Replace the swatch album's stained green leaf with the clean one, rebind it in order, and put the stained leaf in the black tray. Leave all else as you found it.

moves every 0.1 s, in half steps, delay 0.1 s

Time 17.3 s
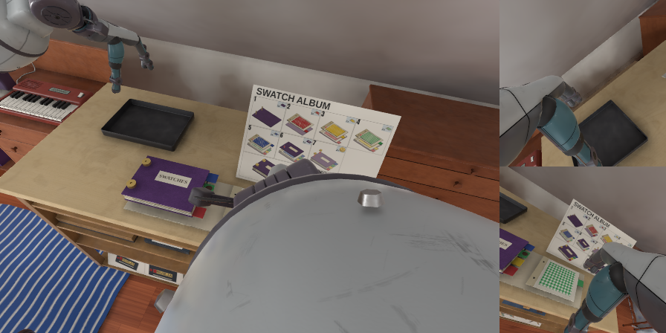C550 R517604307499600501537500593119t521486652i530630654m506630655e499484188 L420602417501600500464500407119t522514652i530370654m506370654e305594377

hold
B499498500
B498494500
B496489500
B493483500
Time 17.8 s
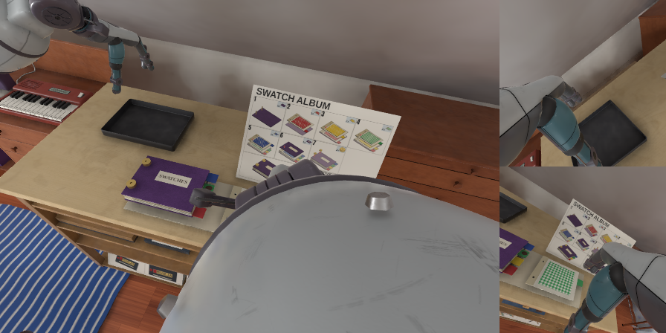C550 R519604305499600500537500593119t521486652i530630654m506630655e501484187 L421602416501600499464500407119t522514652i530370654m506370654e307594376

B491477500
B489472500
B488469500
B487467500
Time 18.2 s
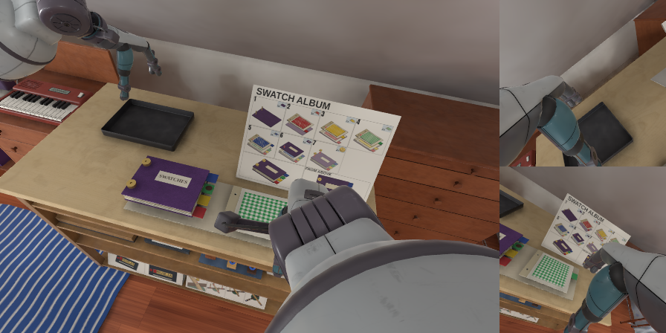C550 R528604296499600500537500593119t521486652i530630654m506630655e510484178 L431602407501600499464500407119t522514652i530370654m506370654e316594367

B486466499
B486465499
B486465500
B487466500
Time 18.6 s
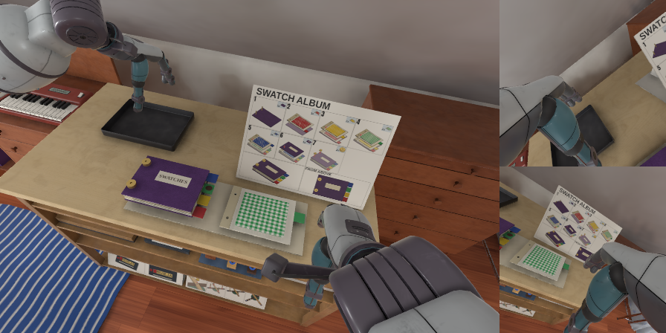C550 R540604285499600501537500593119t521486652i530630654m506630655e522484166 L443602395501600500463500407119t522514652i530370654m506370654e329594356

B488469500
B489473500
B490477500
B492481500
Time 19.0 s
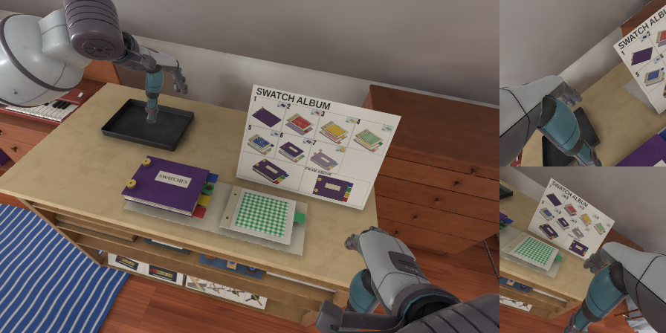C550 R550604275499600501537500593119t521486652i530630654m506630655e532484157 L453602386500600500463500407119t522514652i530370654m506370654e338594346

B495486500
B497492500
hold
hold
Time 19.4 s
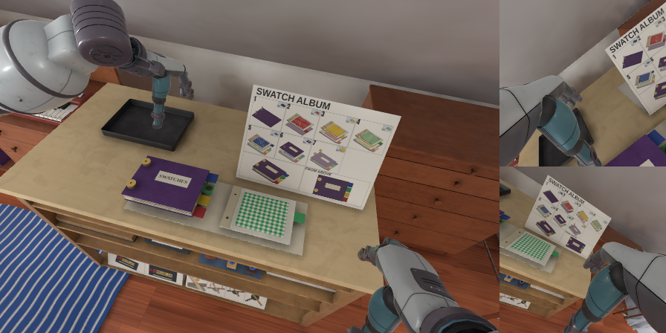C550 R554604272499600501537500593119t521486652i530630654m506630655e535484154 L456602383500600500463500407119t522514652i530370654m506370654e341594343

hold
hold
hold
hold
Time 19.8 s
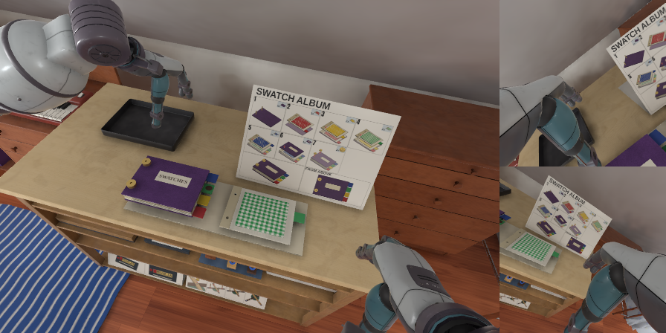C550 R553604273499600500537500593119t521486652i530630654m506630655e535484154 L455602384501600500463500407119t522514652i530370654m506370654e341594344

hold
hold
hold
hold
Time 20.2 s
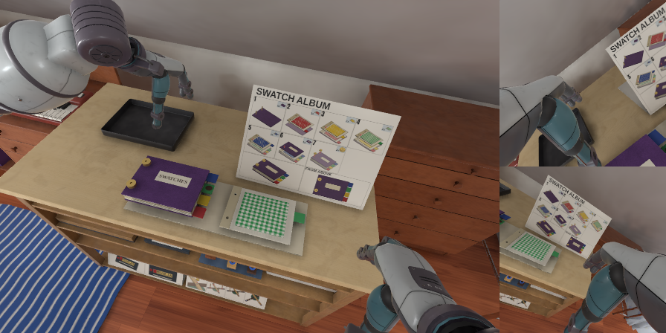C550 R553604273499600501537500593119t521486652i530630654m506630655e535484154 L456602383501600500463500407119t522514652i530370654m506370654e341594344

Li502500500m501500500
Li503500500m502500500
Li503500500m503500500
hold
hold
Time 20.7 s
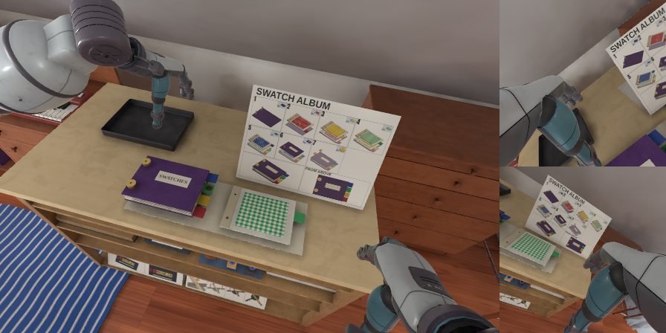C550 R553604273499600501537500593119t521486652i530630654m506630655e535484154 L456602383501600500463500407119t522514652i533371654m509370654e341594344

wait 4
R502500499
R504502500
R506502501e509514492
R507504500e513520487
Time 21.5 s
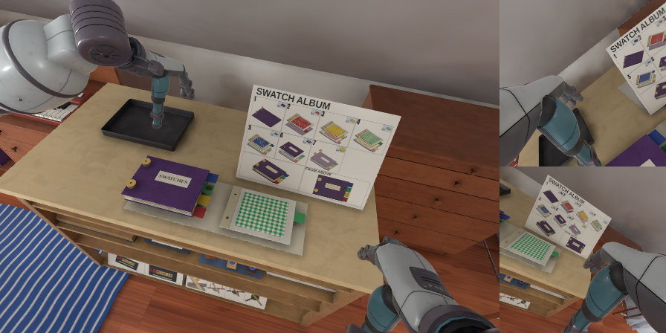C550 R554604273499600500537500593119t521486652i530630654m506630655e536485154 L456602383501600500463500407119t522514652i533371654m509370654e341594344

R510504501503498501500e513520487
R512506500e515522486
R512508500e518528484
R513508501501498502500e520534483
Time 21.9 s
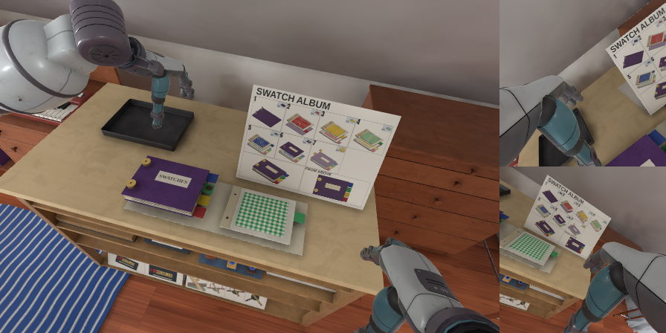C550 R556606273499600502536499593119t521486652i530630654m506630655e539490150 L456602383501600500463500407119t522514652i533371654m509370654e341594343

R514510503e522538482
R515512502501498502500e523542483
R515514502501498502500e524546482
R515516505503496501500e527550483
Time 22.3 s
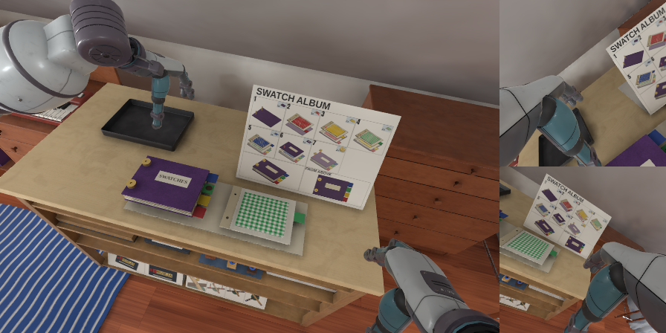C550 R559608273497600503535499594119t521486652i530630654m506630655e544500146 L456602383501600500463500407119t522514652i533371654m509370654e341594344

R513520506501496502500e528556485
R514522508502496503500e528560485
R511524510502494503500e529564486
R509526511501494502500e530568491
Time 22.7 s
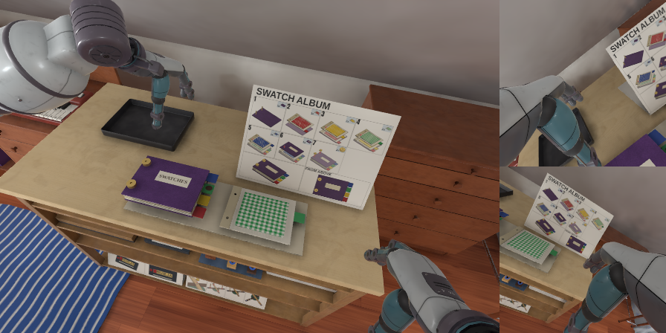C550 R562613275495600504531498595119t521486652i530630654m506630655e551513143 L456602383501600500463500407119t522514652i533371654m509370654e341594344

R508528514502492503500e529572494
R504530518500490504500e530576495
R501532521500490504500e529578501
R496534524500490504500e528578506
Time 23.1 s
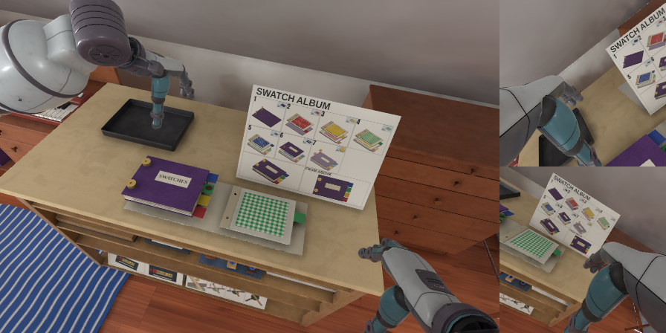C550 R563619279492600504525498597119t521486652i530630654m506630655e557529142 L456602383501600500463500407119t522514652i533371654m509370654e341594344

R493534526500488504500e526580507
R489534531503486505500e525586517
R483536534503484505500e523590518
R477536538501482506500
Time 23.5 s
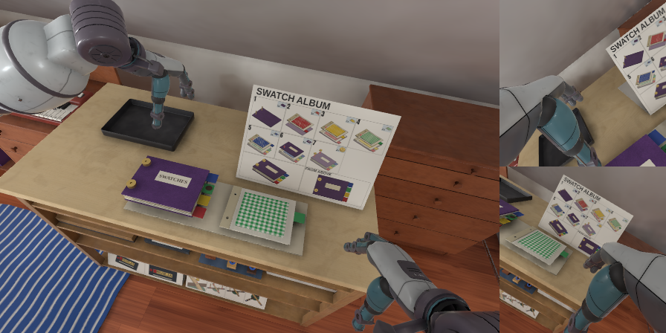C550 R560627285487599505514497599119t521486652i530630654m506630655e563548145 L456602383501600500463500407119t522514652i533371654m509370654e341594344

R473534543501482506500
R468534546503480505500
R464532548503478505500
R459528551503476505500e512582549
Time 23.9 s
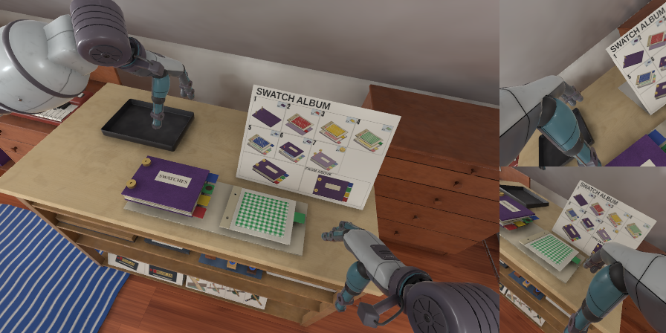C550 R553634295482598504499496600119t521486652i530630654m506630655e567568154 L456602383501600500463500407119t522514652i533371654m509370654e341594344

R454526555505476504500
R449522558505476504500
R443522557505474504500e502572564
R440516559508472505500e500564568
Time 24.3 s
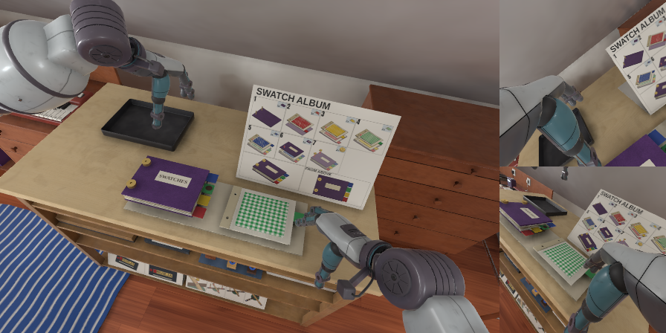C550 R542639307479598503480492598119t521486652i530630654m506630655e568584168 L456602383500600500463500407119t522514652i533371654m509370654e341594343

R435510559508472505500e497562570
R433508558507472503500e494558577
R431504560508472502500e490552579
R426504558508470502500e488548578
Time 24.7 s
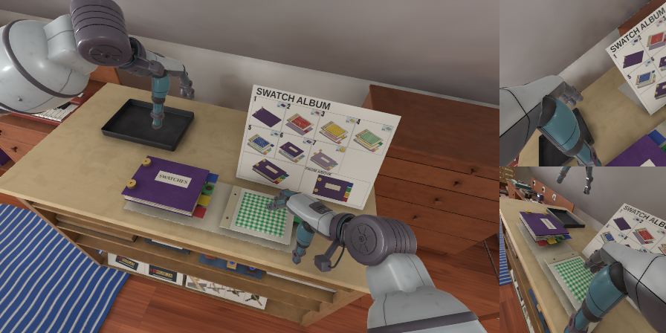C550 R528641321476597504460486590119t521486652i530630654m506630655e567597184 L456602383500600500463500407119t522514652i533371654m509370654e341594344

R419500555508470502500e486542579
R417496552508470502500e484536581
R416492550509470504500e481532580
R415492546508470502500e479526579
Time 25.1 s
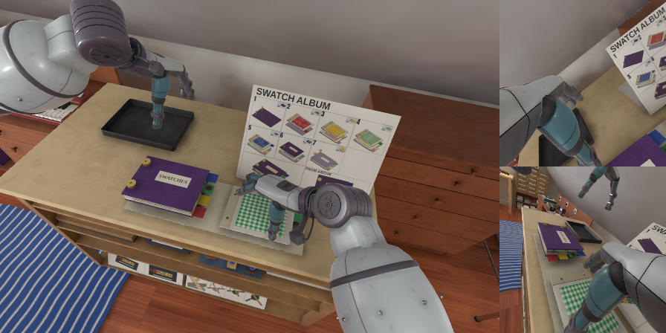C550 R509640332473596504440480577119t521486652i530630654m506630655e563605202 L456602383500600500463500407119t522514652i533371654m509370654e341594344

R416490543510472501500e478522578
R417486540510472501500e477518576
R419484536510472501500e476514574
R423484532509474499500e475510570
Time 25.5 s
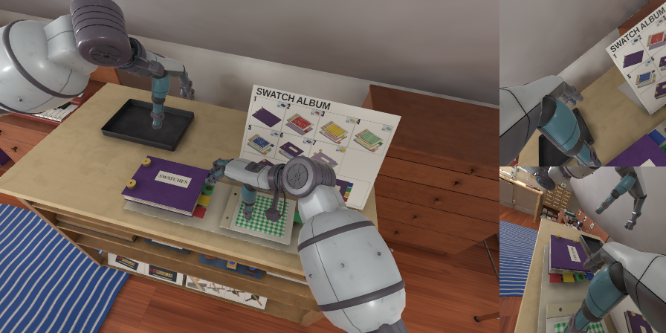C550 R491637341472596505424475561119t521486652i530630654m506630655e558609219 L456602383500600500463500407119t522514652i533371654m509370654e341594344

R428484528507476500500e476506564
R431484526507476500500e476504560
R435484524509478499500e476502555
R439484519509480499500e477500550
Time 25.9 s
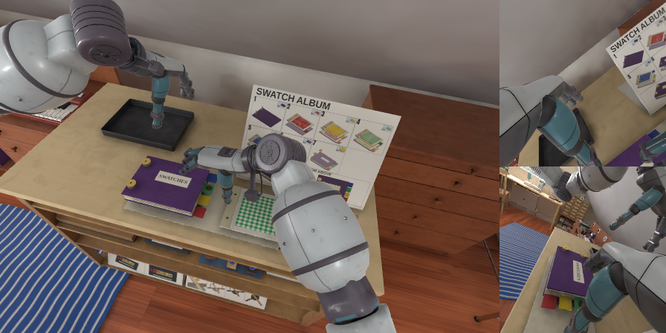C550 R476634347472596505415472544119t521486652i530630654m506630655e553610233 L456602383500600500463500407119t522514652i533371654m509370654e341594344

R444484516507482500500e479500546
R450484515506482501500e480498543
R455488511504484500500e481498538
R461488510506488499500e484496531
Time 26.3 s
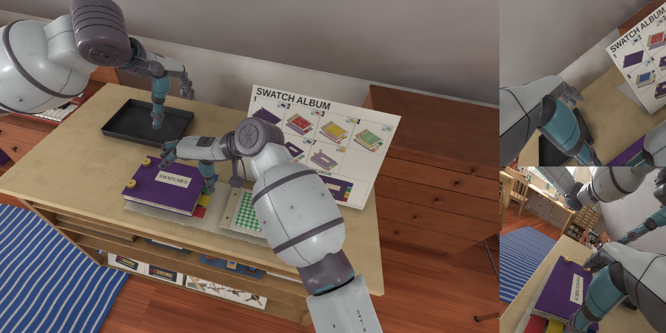C550 R465631350471596506409471531119t521486652i530630654m506630655e549610242 L456602383501600500463500407119t522514652i533371654m509370654e341594344

R468490508504490500500e485498526
R475492506503490501500e488498522
R479494504503492501500e492498517
R485496502
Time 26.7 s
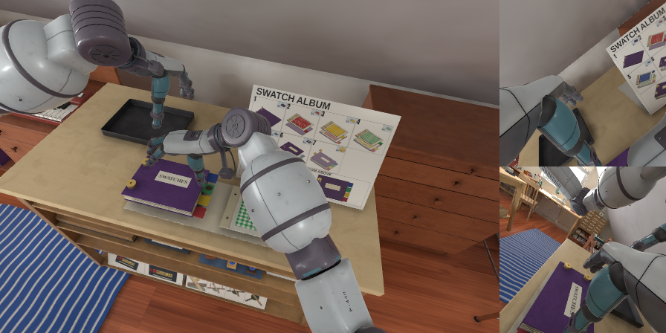C550 R458629352471596507407470523119t521486652i530630654m506630655e546609247 L456602383501600500463500407119t522514652i533371654m509370654e341594344

R492496503502498499500
hold
hold
hold
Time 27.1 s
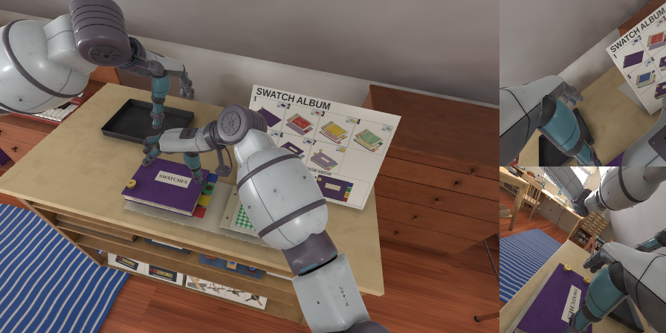C550 R457628352472596507407471522119t521486652i530630654m506630655e546609248 L456602383501600500463500407119t522514652i533371654m509370654e341594344

Rt500503501i500497501m500497500 L486506497500506500500t500497501i500506501m500503500
Rt500506501i500494501m500493500 L471514492500512500500t500494501i500509501m500507500
Rt500509501i500491501m500490500 L452522487500520500500t500491501i500511500m500510500
Rt500510501i500490500m500489500 L437528483500526500500t500490501i501510500m500511500
Rt500511500i500490500m500489500 L430532482500530500500t500490500i501510500m500511500
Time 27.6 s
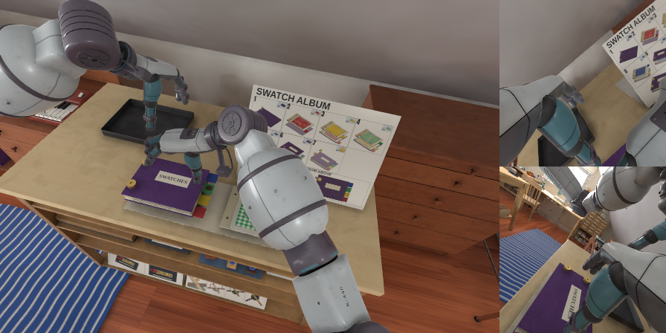C550 R458629352471596507407471522107t522494653i530621655m506622654e546609248 L448606381500600500453500412106t522506653i533382655m509378654e329597341

Rt500511500i500490500m500489500 L430538482498532501500t500489500i500511500m500511500
Rt500510500i500490500m500489500 L436546484497528499500t500489500i500511500m500511500e410512465
Rt500510500i500489500m500489500 L441554485497524499500t499490500i500511500m500511500
Rt500511500i500489500m500489500 L448562488498520501500t500489500i500511500m500511500
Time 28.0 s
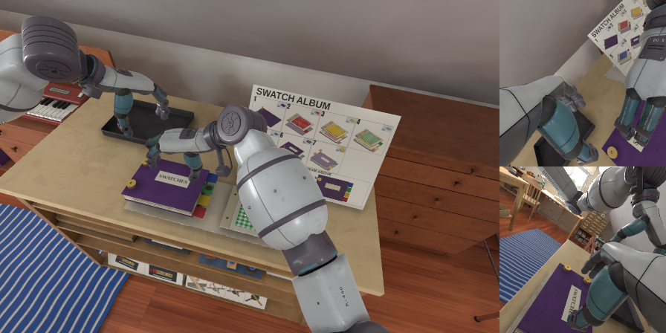C550 R457628352472596507407471522081t522507653i530608655m506608654e546609248 L434614377500600501435500424079t522493653i534395655m509392654e309601333

Rt500510500i500489500m500489500 L459564490499516498500t500490500i500511500m500511500
Rt500509500i500489500m500489500 L471552492499512498500t500491500i500511500m500511500
Rt500509500i500489500m500489500 L482536494498508501500t500491500i500511500m500511500
Rt500509500i500489500m500489500 L492518498t500491500i500506500m500511500
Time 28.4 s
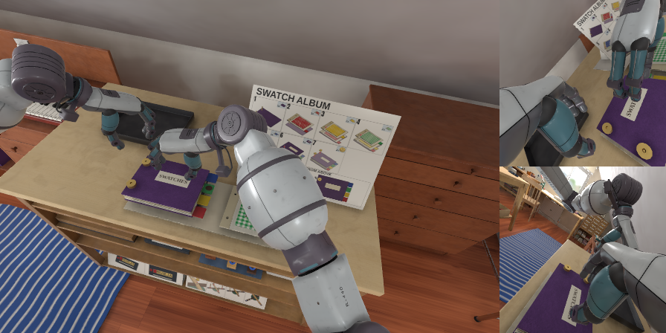C550 R457629352472596507407471522055t522519654i530594655m506594655e546609248 L426626375500600500426500432054t521481653i534409655m509406654e300604327

Rt500509500i500489500m500489500 Lt500490500i500505500m500505500
Rt500510500i500494500m500495500 Lt500490500i500504500m500505500
Rt500501500i500498500m500499500 Lt500497499m500503499
Rt501511498i500491498m500495499 Lt501484496i499511498m500511497
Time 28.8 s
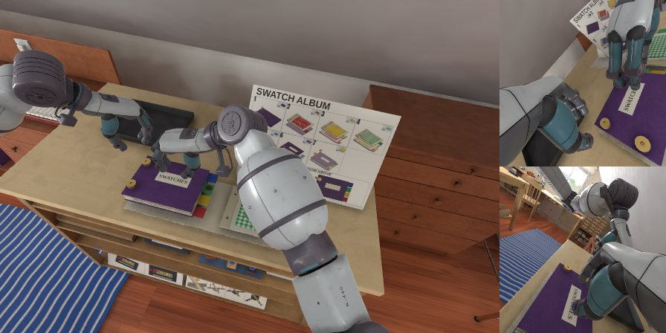C550 R457629352472596507407471522033t522530654i530583655m506583655e546609248 L425628375500600500426500433035t521470654i534416655m509414654e300605327

Rt500501500i500498500m500498500 Lt500499500i500501500m500502500
R502510499t500504500m500498500 L509508492t500495499i500502499m500501500
R502524499t500510498i500495499m500497499 L522522482t499505502i501495501m500496502
R503532498498498501500t499501500i500501500m500501500 L529534475
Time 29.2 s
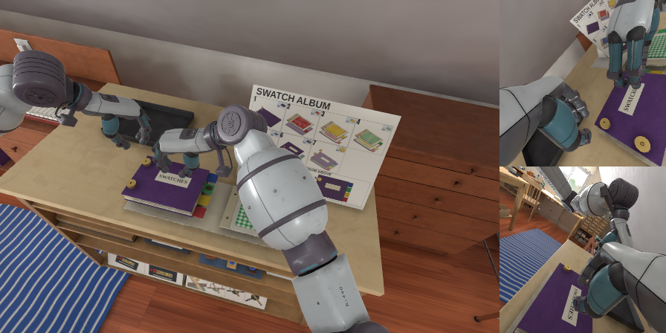C550 R457630352472596507407471522027t522534653i530580655m506581654e545610248 L426629374500600500426500433025t522464652i533420654m509419654e301606327

R503534498i500502500m500501500 L531538474i500497501
R502534499 L521538480
R502530499 L508534490
R502518499 L501522497
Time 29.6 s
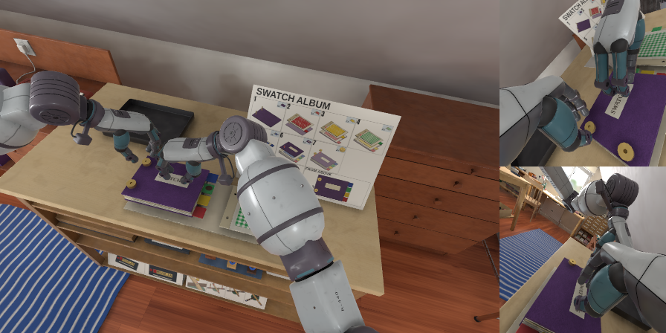C550 R458638352471595506407470522026t521535653i530581655m506581654e544614246 L431637369499600500426499433030t521467653i534417655m509417655e304611326

hold
hold
L500500500
hold
L500504500
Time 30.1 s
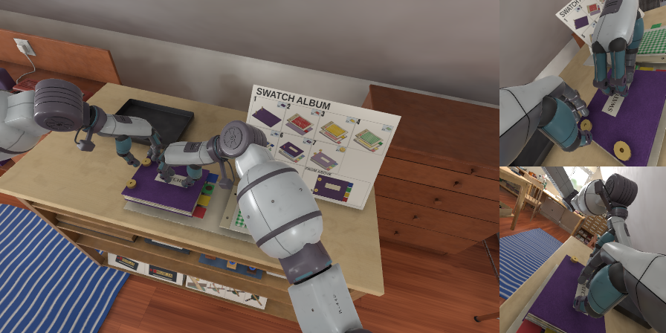C550 R458639352471596506407470522027t521534653i530581655m506582654e544614246 L431639369500600500426500433030t521467653i534417655m509417655e303611326

L500506500
L500508500
L500508500
L500508500
